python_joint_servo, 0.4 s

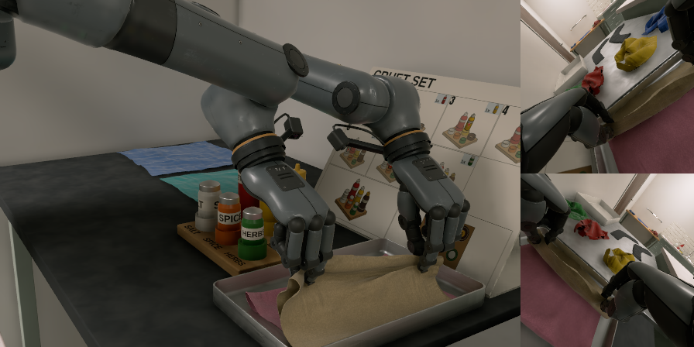R joints 81 21 -91 69 -129 79 -71, 598 13 75, 2 -1 -100, 82 -57 2, 0, tips 16 41 122, 24 52 124, 6 45 63, -14 43 56. L joints 55 32 -55 57 74 -44 -18, 733 141 59, 2 0 -100, -74 67 -2, 0, tips 15 -41 122, 24 -53 124, 6 -45 63, -14 -43 56. Torso joints 707. Base. Camera 747 -625 390, -29 91 -28, 95 31 1
right.servo_j([1.416, 0.369, -1.587, 1.196, -2.246, 1.378, -1.243])
right.gripper.move(0.000)
right.move_thumb(0.016, 0.041, 0.122)
right.move_index(0.024, 0.052, 0.124)
right.move_middle(0.006, 0.045, 0.063)
right.move_ring(-0.014, 0.043, 0.056)
left.servo_j([0.959, 0.561, -0.954, 0.991, 1.288, -0.763, -0.308])
left.gripper.move(0.000)
left.move_thumb(0.015, -0.041, 0.122)
left.move_index(0.024, -0.053, 0.124)
left.move_middle(0.006, -0.045, 0.063)
left.move_ring(-0.014, -0.043, 0.056)
torso.move(0.707)
base.move(0.000, 0.000, 0.000)

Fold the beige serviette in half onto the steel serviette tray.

right.servo_j([1.373, 0.343, -1.572, 1.178, -2.214, 1.351, -1.244])
right.move_thumb(0.019, 0.054, 0.117)
right.move_index(0.023, 0.038, 0.117)
right.move_ring(-0.013, 0.043, 0.056)
left.servo_j([0.952, 0.573, -0.979, 1.002, 1.268, -0.819, -0.280])
left.move_thumb(0.019, -0.054, 0.117)
left.move_index(0.023, -0.039, 0.117)
left.move_ring(-0.013, -0.043, 0.056)
